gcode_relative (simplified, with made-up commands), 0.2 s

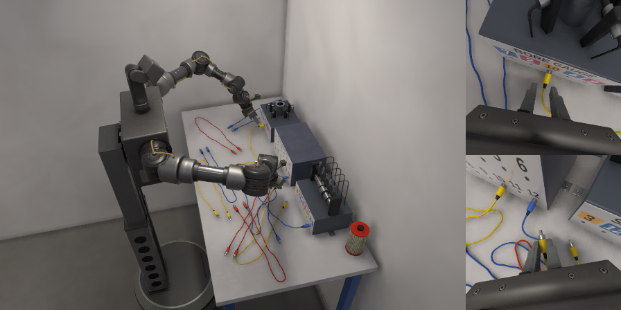R 598 -157 81, 36 28 -89, 62 -79 0, 13. L 655 376 84, 44 2 -90, 6 -100 1, 26. Base. Camera 145 -1315 1413, 15 72 -67, 97 -24 -4

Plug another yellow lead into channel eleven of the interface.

T1 G91 G1 X5.8 Y25.4 Z0.5 A0.0 B0.0 C-8.2 S0.0
T2 G91 G1 X-5.6 Y4.7 Z-0.1 A-0.2 B2.0 C7.7 S25.6
